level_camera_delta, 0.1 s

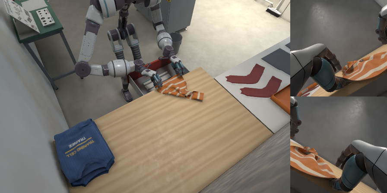R 105 1132 873, 49 59 -65, 36 -81 -46, 41, tips 21 20 153, 30 80 155, 6 82 154. L 285 1128 993, 34 58 -74, -25 81 53, 31, tips 22 -31 153, 30 -81 155, 6 -85 154. Base. Camera 1971, 0 83 56, 100 0 0

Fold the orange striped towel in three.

R500500500500500500494t500500500i500494500m500495500 L500500500500500500491t499495500i500506500m500504501 B500500500
